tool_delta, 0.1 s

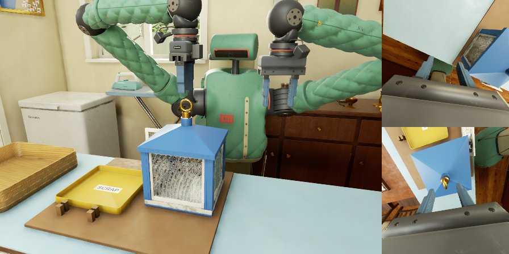R -15 112 716, 0 100 0, 32 0 95, 52. L 235 149 690, 0 100 0, -100 0 4, 56. Camera 455, 0 30 95, 100 1 0

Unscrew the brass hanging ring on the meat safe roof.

R499500504 L500500500
